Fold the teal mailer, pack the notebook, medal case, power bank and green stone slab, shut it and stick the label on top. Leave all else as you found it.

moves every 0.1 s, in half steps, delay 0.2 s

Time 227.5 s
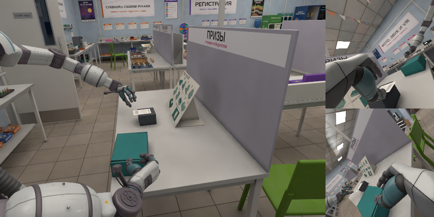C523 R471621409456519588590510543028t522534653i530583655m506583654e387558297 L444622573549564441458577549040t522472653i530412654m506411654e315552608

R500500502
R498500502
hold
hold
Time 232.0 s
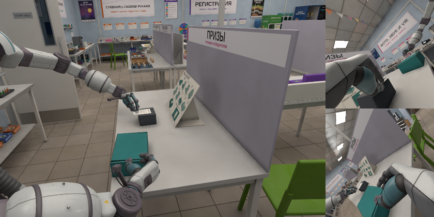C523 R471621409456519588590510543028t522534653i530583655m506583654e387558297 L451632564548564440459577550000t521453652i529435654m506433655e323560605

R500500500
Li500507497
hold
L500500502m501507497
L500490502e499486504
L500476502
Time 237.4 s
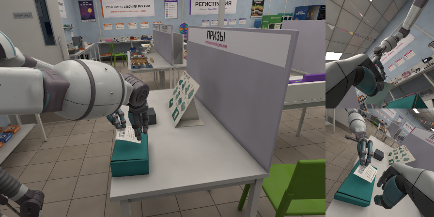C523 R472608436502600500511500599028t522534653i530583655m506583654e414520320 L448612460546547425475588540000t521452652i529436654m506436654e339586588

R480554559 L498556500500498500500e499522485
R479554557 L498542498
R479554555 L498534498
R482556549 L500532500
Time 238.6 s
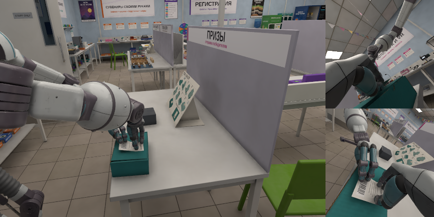C523 R466632455502600500510500599028t521534653i530582654m506583654e424528337 L448628460547547426475588540000t521452652i529436654m506436654e339592584

R501520496
Lt501495499i500504499m500502499
Lt501500500i500501500m500501500
Lt500501500i500499500m500499500
hold
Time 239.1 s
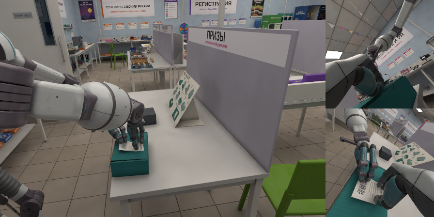C523 R466632455502600499510501599028t521534653i530582654m506583654e424528337 L448628460547547425475588540000t521452652i529436654m506435654e339592584

Lt500501500i500499500m500499500
Ri499501501 Lt500502500i500499500m500499500
Lt501507500i500495500m500494500
Lt501512501i500490500m500489500
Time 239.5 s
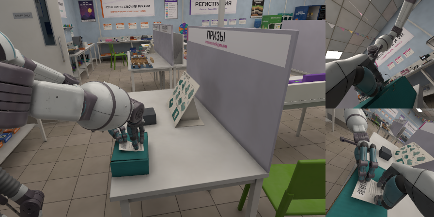C523 R466632455502600499510500599028t521534653i530582654m506583654e424528337 L448628460547547425475588540000t520453652i529434654m506434655e339592584

L502502500t502514501m500491500
Rt501500501 Lt502515502i500494501
Ri500501501 Lt502515502
Lt503516502
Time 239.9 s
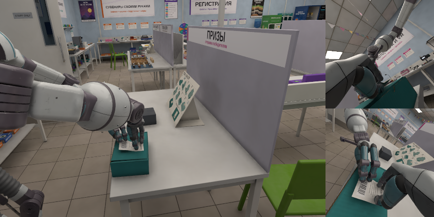C523 R466632455502600500510500599028t521534653i529582655m506583654e424528336 L448627460547547425475588540013t520457651i529425654m506424655e339592584

Lt503516503
Ri500502500 Lt503517503
Lt503517503
Lt503517503
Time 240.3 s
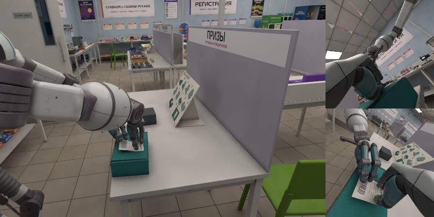C523 R466631455502600500510500599028t521534654i530581655m506583654e424528336 L448626459547547425475588540016t521459651i529423655m506423655e340591584

Rt501499500 Lt503518503
hold
L499514504t503519502
Rt502499500 L495508505
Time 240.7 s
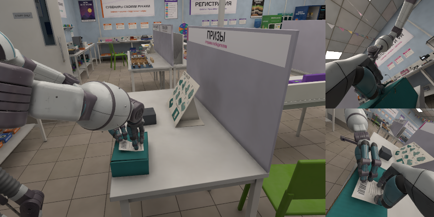C523 R466631455502600499510500599028t521534654i530582655m506583654e424528337 L448626460547547425476588540017t521461652i529423655m506423655e340591584

Ri501502500 L488502508t503520502
L477502512t504519502
Ri500502500 L468504516t505518502
L462506519
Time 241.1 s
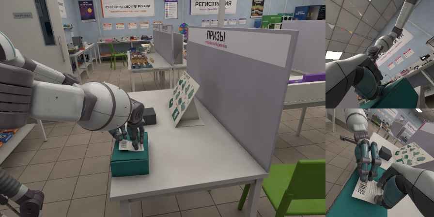C523 R466632455502600500510500599028t522534653i530582654m506583654e424528336 L447625460547547425476588540021t520465653i529423655m506423655e338591585

Rt496500500i499499500 L460506519t507515502
Rt495503499i499497499m500498499 L455502520
Rt496505499i499495499 L446492524t508513502
L431474529t509511502
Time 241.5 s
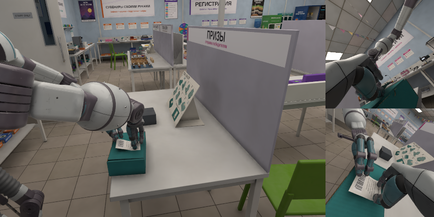C523 R465632455501600500510500599026t527536653i530583654m506583654e424528337 L442625462548546425476589540024t519467653i529423655m506423655e334590587

Rt497501500i500497500 L418456533t507508501
Rt497501500i500498500 L418444533t500497500
L427446530t495487499
Rt498500500 L454466517t495486498
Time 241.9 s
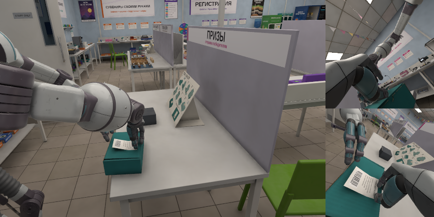C523 R466632456502600500510500599020t524540652i530580654m506581653e424528336 L427618468548547426475588540035t527478655i529423655m506423655e319582596

Rt498499500i500499500 Lt497489498
Rt498498501i500500501m500500501
Rt498497501
hold
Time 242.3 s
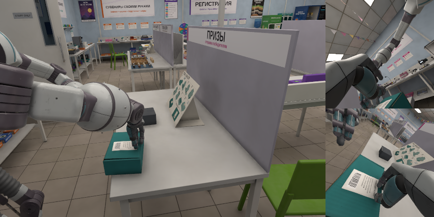C523 R466632455502600500511499599020t524540652i530580654m506581653e424528336 L418612471547547426475588540021t522464654i529423655m506423655e313577600

Rt498496501i500501500
Rm500501500
Rt498495501 L504504503
Ri500501501
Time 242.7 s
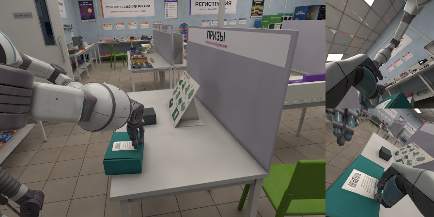C523 R466632456502600501510499599020t524540652i530580654m506581654e424528336 L418612471547547425475588540018t522462653i529423655m506423655e313578599

hold
hold
R501502494i500502500 L500534482506502503500
R501486494 L495566464513504509500
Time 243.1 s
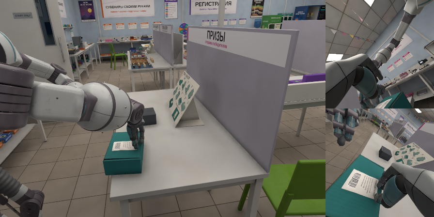C523 R466632456502600500510500599021t523539652i530580654m506582654e424528336 L419612471547547425475588540018t522462653i529423655m506423655e313577600

R503478496i500501500 L493584452516506511500
R502476498t499498500i500501500 L493578454517506509500
R498488500 L496578458515504509500e539524479
L503576466511502506500
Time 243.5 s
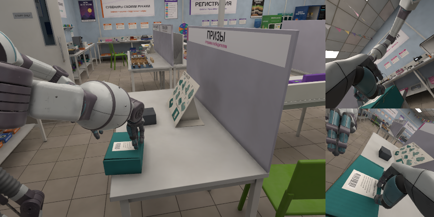C523 R466629455502600500511500599026t522535653i530581654m506582654e424526335 L418625464542555428472583547018t522462653i529423655m506423655e319583596

L517566475507502505500
L528554483
L538530493
L537516497
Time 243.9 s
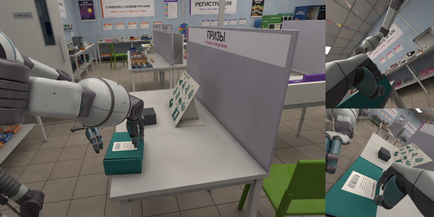C523 R466628455502600500510500599028t521534653i530582654m506582654e424526335 L418638459539561431470579553018t522462653i529423655m506423655e324587592

L540504502
L540502502
L542502502
L542502502m499500500
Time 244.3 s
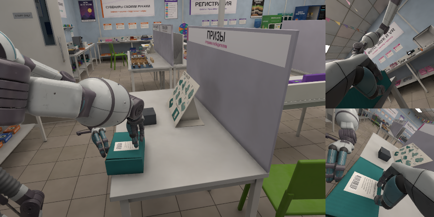C523 R466628455502600500510500599028t521534653i530582654m506582654e424526335 L426642458539561431470579553018t522462653i529423655m506423654e331589589

L542502502
L538502501m499500500
L524502501
L510502500
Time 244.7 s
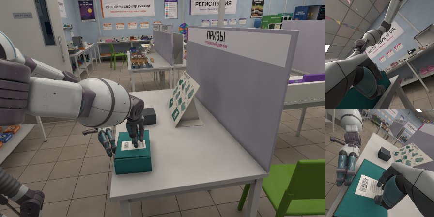C523 R466628455502600500510500599028t521534653i530582654m506582654e424526335 L435642458539561431470579553018t522462653i529423655m506423655e338588587

hold
hold
hold
hold
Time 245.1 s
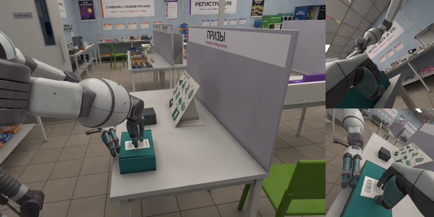C523 R466628455502600500510500599028t521534653i530582654m506582654e424526335 L438642458539562431470579554018t522462653i529423655m505423655e339588586

hold
L498502500
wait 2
Lm501500500
hold
R498506512500496500500
R490516529500492500500
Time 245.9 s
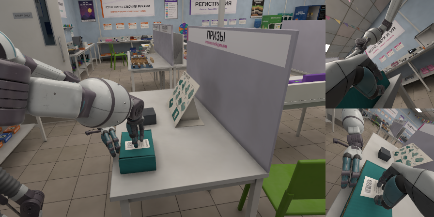C523 R466628455502600500510500599028t521534653i530582654m506582654e424526335 L437642458539562431469579554018t522462653i529423655m506423655e339589586

R485526534500490500500
R484526519
R475518503
R456514493e497488493
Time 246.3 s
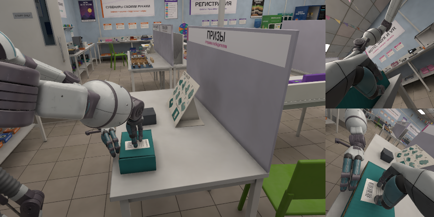C523 R464631460502600500505500600028t521533653i530582654m506582654e425528339 L437642458539562431469579554018t522462653i529423655m506423655e339589586

R450514496t503501501i500501501e497484493
R460514504t505500501e502490502 Lm499500500
R490516510e504504509
R524516511t506500501e507518516
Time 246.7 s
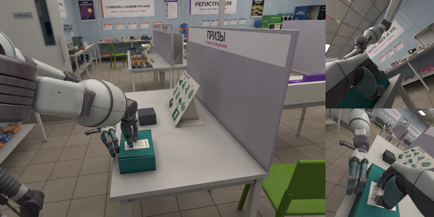C523 R457631460503600500505500600027t518534653i530581654m506582654e425526338 L437642458539562431469579554018t522462653i529423655m506423655e339589586

R551516510t507502500i500503501
R566516509i500503501 L504502501500500500500
R570516508t498504499
R570514506t497502500
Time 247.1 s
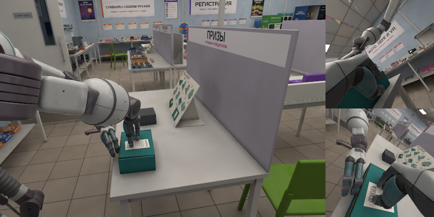C523 R463631462501600499505501600028t527533654i530581655m506582654e427528342 L437642458539562431470579554018t522462653i529423655m505423655e339589586

R555514503t496501500i500504501
R531514500t495500500 Lm501500500
Rt495500500
Rt495499500
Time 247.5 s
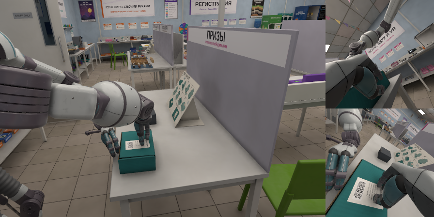C523 R473632463501600500505500600026t525535653i530582655m506582654e428533345 L437642458539562431470579554018t522462653i529423655m506423655e339589586

R504512499
R505508497t497497500i499504500m500501500 L500498502t499502500i500498500m499498500
R503488496t497493500i499509500m500505500 L480484510t499505500i500494500m499495500
R500464488t498488500i499513500m500508500 L457466524t500508500i500491500m500492500
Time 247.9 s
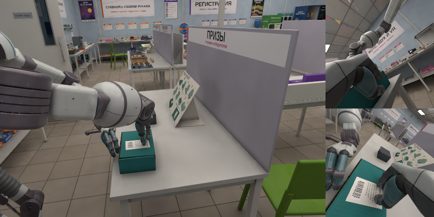C523 R474632463501600500505500600026t521535653i530582655m506582654e428533345 L437642458539562431470579554019t522462653i529423655m506422655e339589586

R488442457t500487500i500512500m500510500 L445446542t500510500i500490500m500490500
R477436418t502489500m500511500 L446430559t500511500i500489500m500489500
R470440392t502490500i501506500m500511500 L449422572t500511500i500489500m500489500
R469444386t501491500i500506500m500509500 L454418577t500511500i500489500m500489500
